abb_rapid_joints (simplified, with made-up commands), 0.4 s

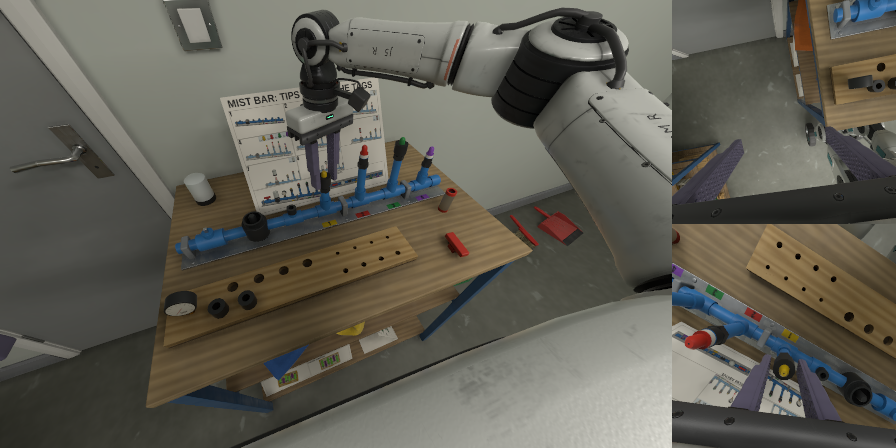R joints 103 21 -99 68 -77 91 21, 563 -133 137, 0 0 -100, -41 91 0, 41. L joints 119 85 -95 122 106 -109 39, 320 385 189, 0 0 -100, 0 -100 0, 128. Torso joints 360. Base. Head -18 49. Camera 144 -25 466, 63 -21 -75, -31 -95 0
T_ROB_R: MoveAbsJ [103.1,21.1,-99.3,67.7,-77.1,90.6,21.5], v10, fine, tool0;
T_ROB_R: g_MoveTo 40.8;
T_ROB_L: MoveAbsJ [119.2,85.5,-94.8,122.2,105.6,-109.2,39.3], v10, fine, tool0;
T_ROB_L: g_MoveTo 128.0;
Set_torso [359.8];
Set_base [0.0,0.0,0.0];
Set_head [-18.2,48.8];

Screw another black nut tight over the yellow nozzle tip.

T_ROB_R: MoveAbsJ [102.2,21.3,-97.5,67.9,-78.5,91.4,-26.3], v20, fine, tool0;
T_ROB_L: MoveAbsJ [119.2,85.5,-94.8,122.3,105.5,-109.1,39.3], v10, fine, tool0;
